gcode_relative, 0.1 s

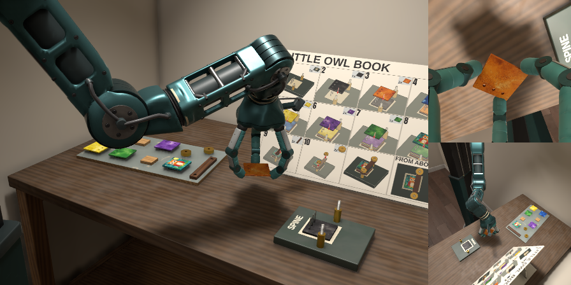R 349 -371 939, 0 1 -100, -99 -11 0, 54, tips 0 -32 151, 32 18 152, -31 18 152. Base. Camera -461 -374 1330, 92 10 -39, 12 -99 2

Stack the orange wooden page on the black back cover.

G91 G1 X-11.8 Y-15.6 Z0.0 A0.0 B0.1 C-3.9 S39.0
